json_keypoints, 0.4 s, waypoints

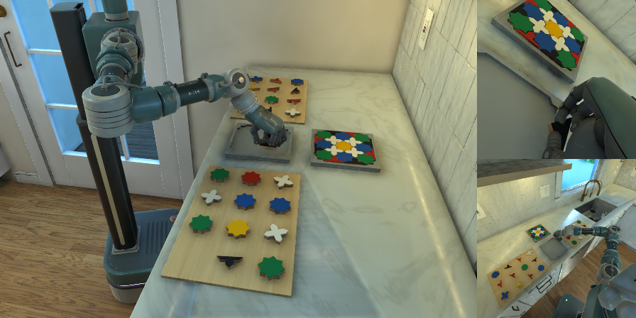R 467 -396 40, -1 0 -100, 94 -34 -1, 5, tips 18 33 106, 18 59 108, 6 45 62, -10 43 56, -22 42 51. Base. Camera 246 -1253 610, 13 81 -57, 99 -16 -1
{"arm": {"points": [468.1, -396.2, 160.0, 455.5, -391.9, 40.1, 478.6, -400.4, 39.9], "thumb": [18.0, 32.8, 106.1], "index": [18.2, 59.5, 108.0], "middle": [6.4, 45.4, 62.4], "ring": [-10.3, 42.8, 55.8], "little": [-22.0, 42.0, 50.6]}, "base": [0.0, 0.0, 0.000]}

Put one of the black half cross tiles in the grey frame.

{"arm": {"points": [469.8, -393.2, 154.2, 459.5, -389.7, 34.3, 478.3, -396.5, 34.1], "thumb": [18.1, 37.6, 104.3], "index": [19.4, 52.6, 104.7], "middle": [6.5, 44.6, 62.9], "ring": [-10.5, 43.1, 55.7], "little": [-21.6, 41.9, 50.5]}, "base": [-0.2, -0.1, 0.000]}
